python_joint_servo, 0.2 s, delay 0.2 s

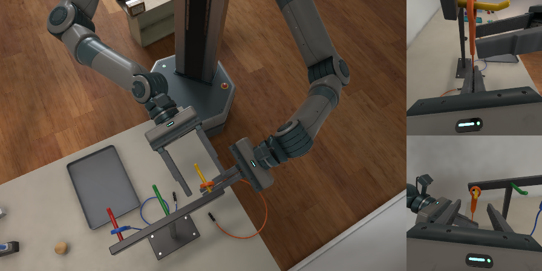R joints 72 0 -74 75 -149 31 53, 777 299 258, 59 77 -25, 72 -64 -26, 80. L joints 47 48 -33 88 85 -59 -15, 771 310 161, 56 -60 -57, -61 -77 21, 3. Torso joints 685. Camera 969 312 889, -43 -8 -90, -32 94 7
right.servo_j([1.262, -0.004, -1.289, 1.308, -2.593, 0.533, 0.928])
right.gripper.move(0.080)
left.servo_j([0.828, 0.844, -0.574, 1.532, 1.490, -1.036, -0.253])
left.gripper.move(0.003)
torso.move(0.685)

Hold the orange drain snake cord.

right.servo_j([1.243, 0.086, -1.270, 1.487, -2.630, 0.618, 0.978])
left.servo_j([0.827, 0.844, -0.574, 1.532, 1.489, -1.035, -0.253])
left.gripper.move(0.000)
